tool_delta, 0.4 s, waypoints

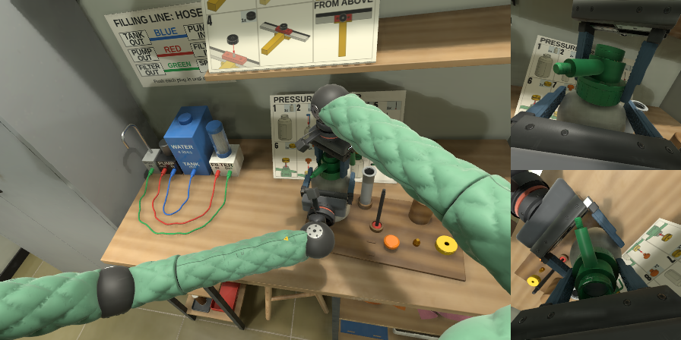R 91 626 550, 1 100 1, -65 0 76, 72. L 88 659 546, 33 0 94, 94 -1 -33, 105. Base. Camera 842, -14 73 67, 98 19 0

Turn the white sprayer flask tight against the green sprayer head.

R500500499500500508490 L500501500500500500505
